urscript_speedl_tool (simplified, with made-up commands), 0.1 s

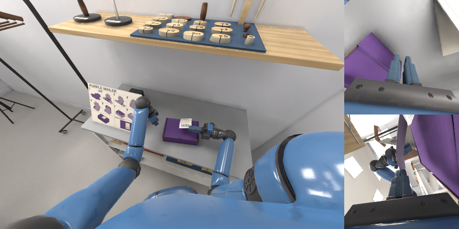R 114 604 370, -97 2 26, -2 98 -17, 0. L -113 652 444, 18 98 12, -57 1 82, 12. Base. Head -12 52. Camera 1596, 0 78 62, 100 0 0

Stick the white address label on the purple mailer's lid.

right: speedl(in_tool([0.000, 0.000, 0.000, 0.00, 0.00, 0.00]), a=5)
right: rq_move(255)
left: speedl(in_tool([-0.241, -0.094, -0.015, 0.18, 0.10, 0.89]), a=5)
left: rq_move(222)
set_base([0.000, 0.000, 0.00])
set_head([0.00, 0.00])
